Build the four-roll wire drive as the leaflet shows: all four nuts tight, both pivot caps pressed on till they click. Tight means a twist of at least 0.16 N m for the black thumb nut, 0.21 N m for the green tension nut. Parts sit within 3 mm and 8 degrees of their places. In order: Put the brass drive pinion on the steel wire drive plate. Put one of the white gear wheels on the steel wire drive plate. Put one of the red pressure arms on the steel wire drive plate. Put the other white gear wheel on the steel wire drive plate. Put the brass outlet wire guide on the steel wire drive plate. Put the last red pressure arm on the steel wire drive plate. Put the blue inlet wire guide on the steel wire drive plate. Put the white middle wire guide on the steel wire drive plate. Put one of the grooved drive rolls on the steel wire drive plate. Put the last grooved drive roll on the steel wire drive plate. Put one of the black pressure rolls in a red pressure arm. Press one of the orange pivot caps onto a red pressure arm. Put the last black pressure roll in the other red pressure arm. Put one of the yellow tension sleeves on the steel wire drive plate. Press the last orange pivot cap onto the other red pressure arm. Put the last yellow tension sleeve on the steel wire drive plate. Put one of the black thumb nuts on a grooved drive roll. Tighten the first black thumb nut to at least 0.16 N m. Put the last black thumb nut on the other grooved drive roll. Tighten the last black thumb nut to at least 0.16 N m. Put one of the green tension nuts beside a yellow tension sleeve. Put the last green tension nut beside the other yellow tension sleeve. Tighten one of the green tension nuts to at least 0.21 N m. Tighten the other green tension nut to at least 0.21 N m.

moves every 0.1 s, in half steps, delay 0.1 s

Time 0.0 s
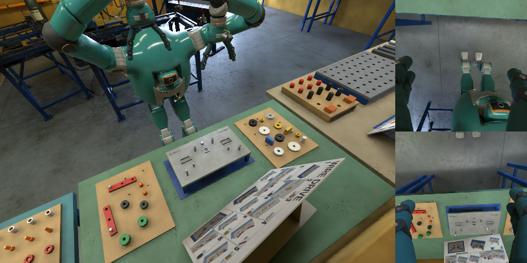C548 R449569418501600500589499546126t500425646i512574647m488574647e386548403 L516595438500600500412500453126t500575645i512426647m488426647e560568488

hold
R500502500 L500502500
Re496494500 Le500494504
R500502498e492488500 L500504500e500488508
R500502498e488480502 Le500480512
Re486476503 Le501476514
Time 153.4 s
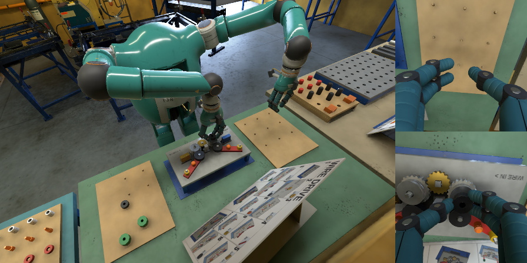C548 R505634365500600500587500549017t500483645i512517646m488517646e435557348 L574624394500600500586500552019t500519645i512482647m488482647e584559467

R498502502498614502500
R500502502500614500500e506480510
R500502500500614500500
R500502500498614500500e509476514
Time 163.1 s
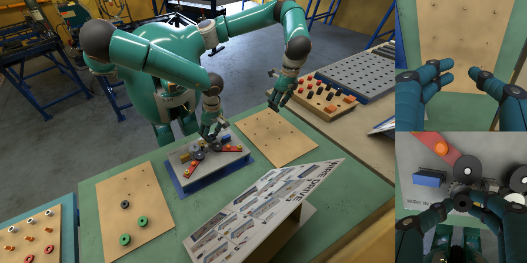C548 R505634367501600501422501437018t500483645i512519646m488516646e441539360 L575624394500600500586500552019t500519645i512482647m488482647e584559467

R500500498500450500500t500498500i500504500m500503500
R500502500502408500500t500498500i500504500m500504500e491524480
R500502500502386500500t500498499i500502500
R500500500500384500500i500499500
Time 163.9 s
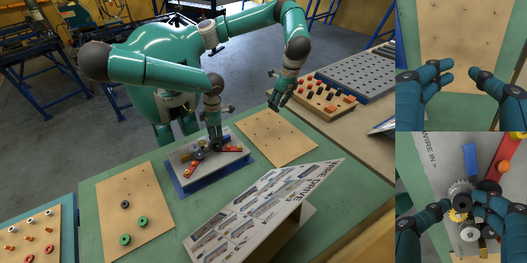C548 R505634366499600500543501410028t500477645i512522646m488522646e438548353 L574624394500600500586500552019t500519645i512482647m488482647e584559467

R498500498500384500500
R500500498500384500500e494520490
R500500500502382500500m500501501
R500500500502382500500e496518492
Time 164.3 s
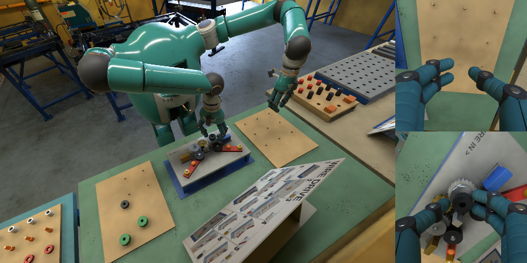C548 R505634366499600500597501475030t500476646i512523646m488522646e436553350 L574624394500600500586500552019t500519645i512482647m488482647e584559467

R500502498500384500500
R502500498500384498500
R502500498502384500500e496518492
R500500500500384500500
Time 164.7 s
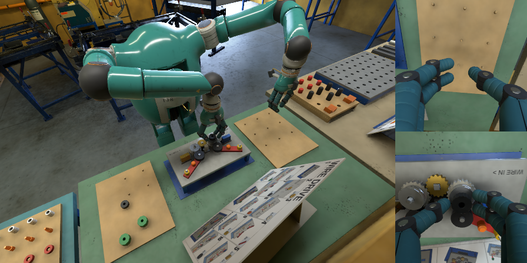C548 R505634366500600499582501557030t500476646i512523646m488523647e435557348 L575624394500600500586500552019t500519645i512482647m488482647e584559467

R502500500500382500500e498514496
R502500500500382500500
R504500500500384500500
R500502500500384500500e498514494
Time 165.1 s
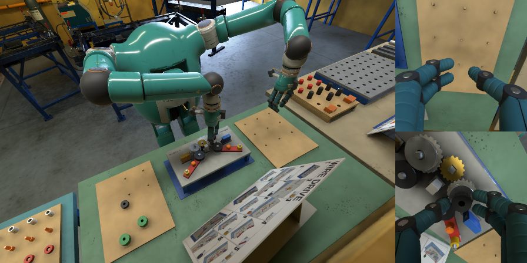C548 R505634365500600499519501598030t500476646i512523646m488523647e434561347 L574624394500600500586500552019t500519645i512482647m488482647e583559467

R502500500502384500500
R502498500500384500500
R502500502500384500500e498510498
R500500502500384500500
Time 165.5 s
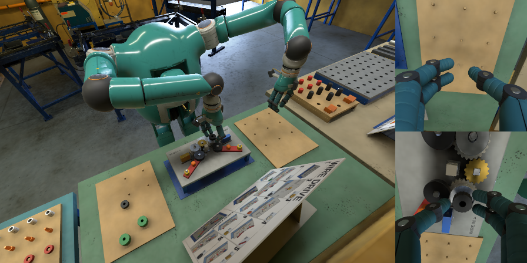C548 R505634365501600499430501571030t500476646i512523646m488523647e434565346 L574624394500600500586500552019t500519645i512482647m488482647e584559467

R500500502502382500500
R500502502502390500500e500512498
R500500502500432500500
R500498500500476498500
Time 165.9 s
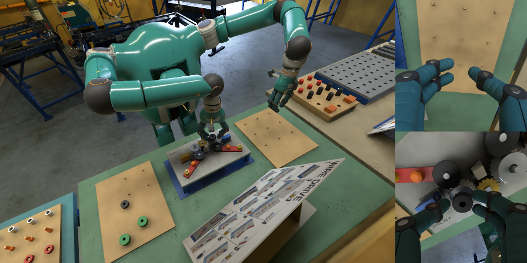C548 R505634366501600501400501498030t500476646i512523646m488523647e434567345 L574624394500600500586500552019t500519645i512482647m488482647e584559467

R500500500
R500500500500500500500
Rt500505500i500497501m500495500
Ri500496501m500494500
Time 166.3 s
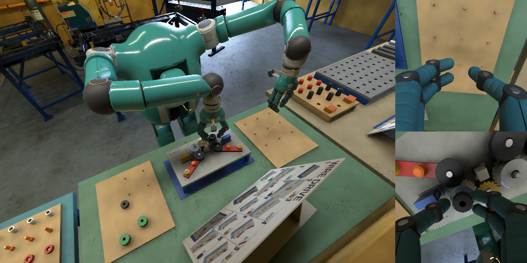C548 R505634366501600501400501494030t500476646i512523646m488523647e434567345 L574624394500600500586500552019t500519645i512482647m488482647e584559467

Rt500506500m500494500
Rt500506500i500494500m500494500
R500500500500508500500t500501499i500498499m500498499
R500500498500548500500t500511495i500490496m500491496
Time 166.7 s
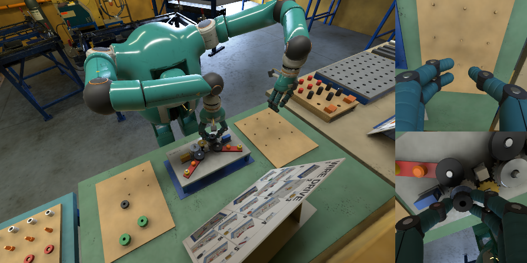C548 R505634366501600500400501494021t500481646i512520648m488518648e434567345 L574624394500600500586500552019t500519645i512482647m488482647e584559467

R498502496500592500500t500522490i500483493m500483493
R498500496498612500500t500529485i500478491m500478491e500484502
R498500496498616502500
R498500496500618502500e502484504
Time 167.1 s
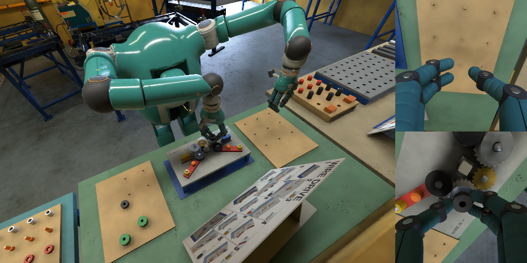C548 R505635366501600499418501557018t500482645i512518646m488516646e434566346 L575624394500600500586500552019t500519645i512482647m488482647e584559467

R496500498500618500500
R496500498500616500500m500479491e500482504
R496500498500618502500
R496500500498618502500
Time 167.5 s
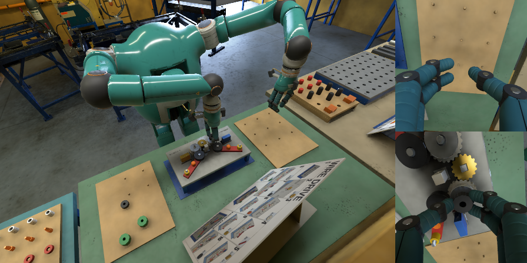C548 R505635365501600500491500600017t500483645i512518646m488516646e434562346 L575624394500600500586500552019t500519645i512482647m488482647e584559467

R496500500498616500500e502482506
R496500502500616500500
R496500502500618500500e502480508
R498500502500618502500
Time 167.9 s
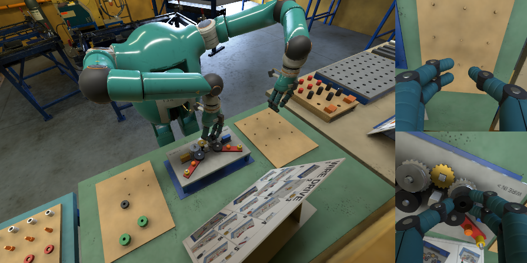C548 R505635365500600499570500571017t500483645i512518646m488516646e434559347 L575624394500600500586500552019t500519645i512482647m488482647e584559467

R498500502500616502500
R498500502500616500500e504478508
R500500502498616500500
R500500502498616502500
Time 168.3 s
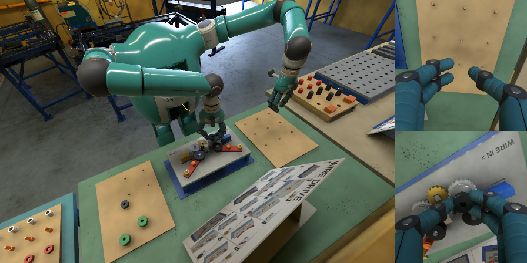C548 R504635365500600500600500492017t500483645i512518646m488516646e435555349 L574624394500600500586500552019t500519645i512482647m488482647e584559467

R500500502500618500500e506478512
R502500502500618500500
R502500500500616500500e509474514
R502500500500616500500
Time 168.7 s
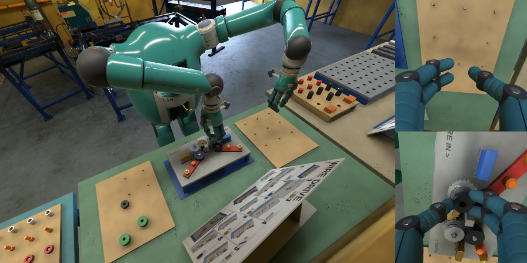C548 R504635366499600501558501419017t500483645i512518646m488516646e437550351 L574624394500600500586500552019t500519645i512482647m488482647e584559467

R502500498498618500500
R502500498498618502500e509474520
R502500498500616500500
R502500496500618500500e511470524
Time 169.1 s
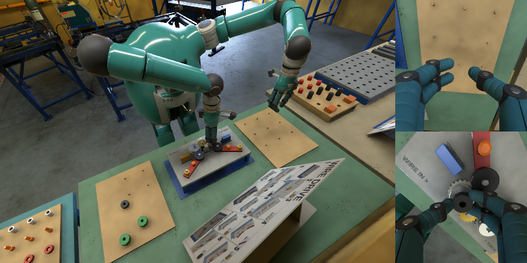C548 R505635366500600501475501403017t500483645i512518646m488516646e438545355 L574624394500600500586500552019t500519645i512482647m488482647e584559467

R502500496500608500500
R500500496498568500500
R500500496500526500500
hold
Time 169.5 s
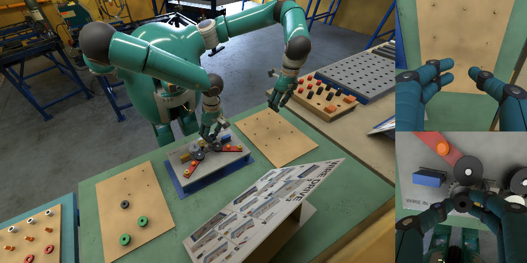C548 R505635366501600501423501436017t500483645i512518646m488516646e440540359 L575624394500600500586500552019t500519645i512482647m488482647e584559467

hold
R498498496t500521490i500484494m500484493
Rt500507497i500495498m500494498
Rt500499500i500501500m500501500
R500498496498490500500t500498500i500502500m500502500
R500500498500450500500t500498500i500504500m500504500
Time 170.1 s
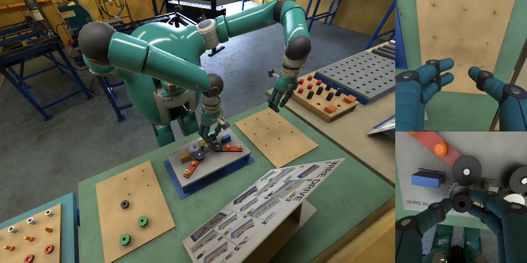C548 R505635366501600501423501437021t500480645i512519646m488517646e440540359 L574624394500600500586500552019t500519645i512482647m488482647e584559467

R500502502500406500500t500498500i500504500m500504500e493524482
R500502502502386500500i500502500
R500500502502384500500i500501500m500503500e491526480
R498502500502384500500t500499500
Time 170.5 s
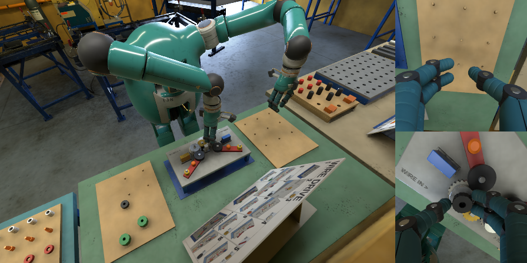C548 R505635366500600501479501402027t500478645i512522646m488521646e439544356 L574624394500600500586500552019t500519645i512482647m488482647e583559467

R498500502500384500500t500498500i500501500
R498498500500384500500e493522486
R498500500502382500500
R500500498502384500500e494522490
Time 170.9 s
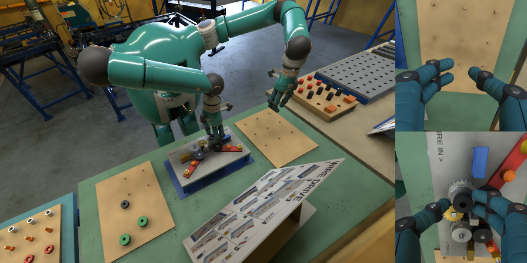C548 R505635366499600500561501421030t500476646i512523646m488523646e437550352 L574624394500600500586500552019t500519645i512482647m488482647e584559467

R500500498500384500500
R500500500500382498500
R500504500502384500500e496520490
R500500496502384500500
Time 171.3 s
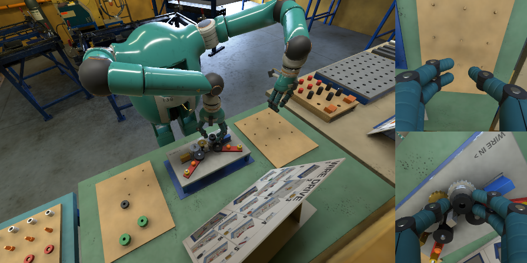C548 R505635366499600500600501496030t500476646i512523646m488523646e436555350 L574624394500600500586500552019t500519645i512482647m488482647e583559467

R502498498500382500500
R500500500500382500500e498516494
R502500500500384500500
R502500500500384500500
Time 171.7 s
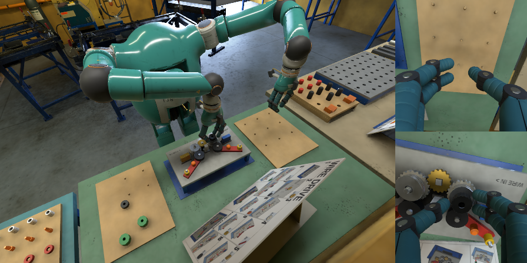C548 R505635366499600499575501566030t500476646i512523646m488523646e435559348 L574624394500600500586500552019t500519645i512482647m488482647e584559467

R502502500502384500500e498514494
R502500500500384500500
R502500500500384500500
R502500500500382500500e496514496
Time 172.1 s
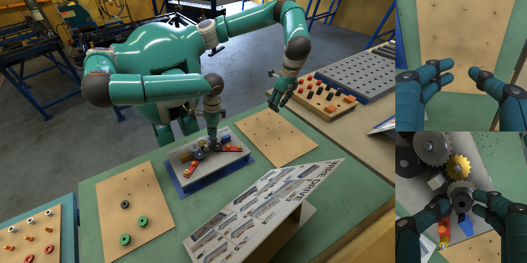C548 R505635365500600499487501599030t500476646i512523646m488523646e435562347 L574624394500600500586500552019t500519645i512482647m488482647e584559467

R500500500502384500500
R500500502502384500500e498510498
R502502502500384500500
R502500502500382498500
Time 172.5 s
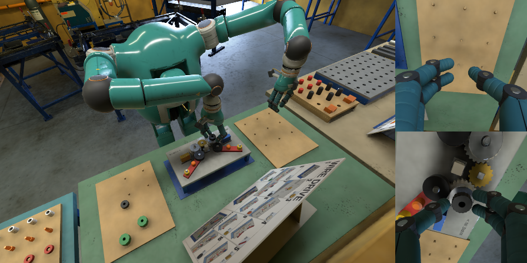C548 R505635366501600500416501554030t500476646i512523646m488523646e434565346 L574624394500600500586500552019t500519645i512482647m488482647e584559467

R500500502500390500500e498510496
R500500500500432500500
R500498500500476500500
R500498500
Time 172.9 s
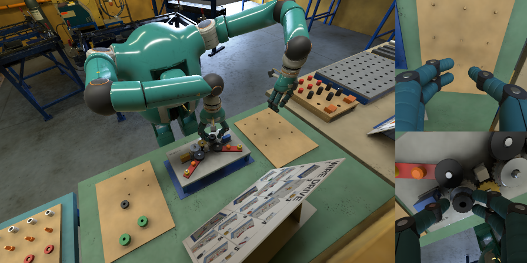C548 R505635366501600500400501496030t500476646i512523646m488523646e434567345 L574624394500600500586500552019t500519645i512482647m488482647e584559467

hold
Rt500504500i500496500m500496500
Rt500505500m500495500
Rt500505500i500496500
Rt500505500i500496500m500495500
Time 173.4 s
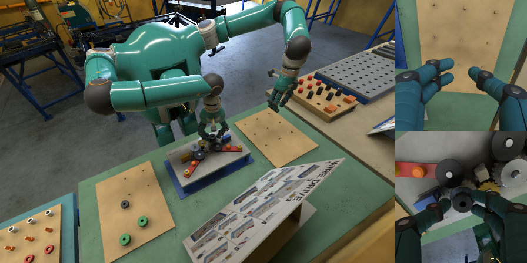C548 R505635366501600500400501494025t500479646i512521646m488520647e434567345 L574624394500600500586500552019t500519645i512482647m488482647e584559467

Rt500505500i500501500m500499500
Rt500505498i500496499m500496499
Rt500515493i500488496m500488495
Rt500524487i500479492m500480491
R500500500500508500500t500526486i500478491m500478491
R500500498500548500500t500526486
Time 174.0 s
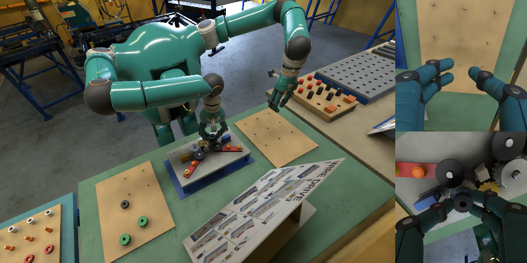C548 R506635366501600500400501494018t500483645i512518646m488517646e434567345 L575624394500600500586500552019t500519645i512482647m488482647e584559467

R498500496500590500500e498488502
R498498496500612500500
R496500496498616500500
R496500498498618500500e500486502
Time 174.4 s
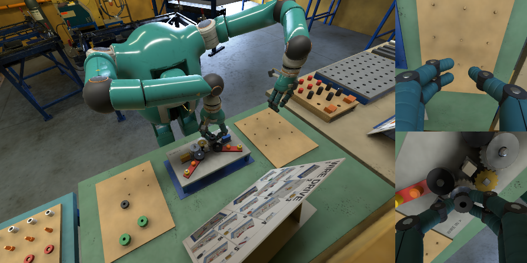C548 R506635365501600500412501548017t500483645i512518646m488517646e434566346 L575624394500600500586500552019t500519645i512482647m488482647e584559467

R496500498500618500500
R496500498500616500500e502484504
R496500500500616502500
R496500500500616502500e502482506
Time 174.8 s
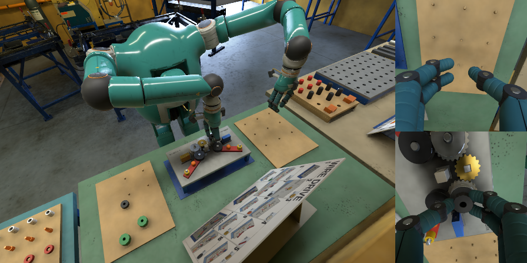C548 R505635365501600499480501598017t500484645i512518646m488517646e434563346 L575624394500600500586500552019t500519645i512482647m488482647e584559467

R496500500500616500500
R496500502498616500500
R498500502498618502500e504480508
R498500502500616502500
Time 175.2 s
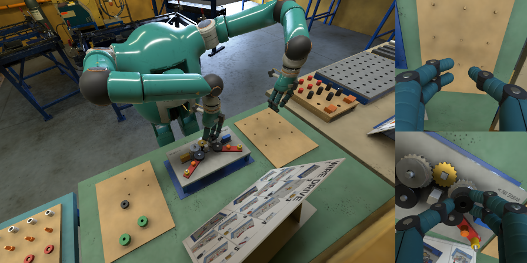C548 R505635365500600500553500585017t500484645i512518646m488517646e434560347 L575624394500600500586500552019t500519645i512482647m488482647e584559467

R498500502500616500500
R500500502498616500500e504478508
R500500502498616500500
R502500502500618500500e506476512
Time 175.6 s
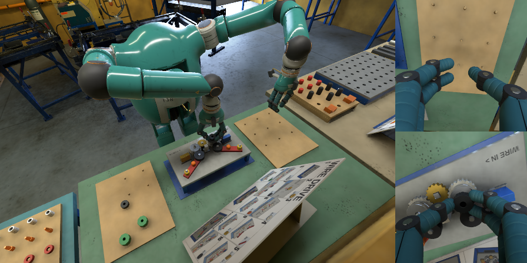C548 R504635365499600500600501503017t500484645i512518646m488517646e435556349 L574624394500600500586500552019t500519645i512482647m488482647e584559467

R502500502500618500500
R502500500500618502500
R502500500500616502500e509478514
R502500498498616500500
